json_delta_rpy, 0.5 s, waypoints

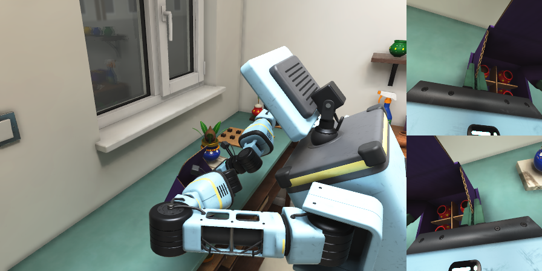R 552 -84 127, 83 -1 -56, -2 -100 -1, 2. L 554 88 125, 83 1 -56, 1 -100 1, 2. Base. Camera 55 820 752, 45 -80 -40, -87 -49 0

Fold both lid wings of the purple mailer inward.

{"right": {"position": {"x": -9.9, "y": 1.3, "z": -18.0}, "rotation": {"roll": 0.0, "pitch": -11.2, "yaw": 0.4}, "grip": 0.00}, "left": {"position": {"x": -8.9, "y": -0.5, "z": -18.0}, "rotation": {"roll": 0.5, "pitch": -11.1, "yaw": -0.1}, "grip": 0.00}, "base": {"forward": 0.1, "left": -0.1, "turn_left": 0.0}}
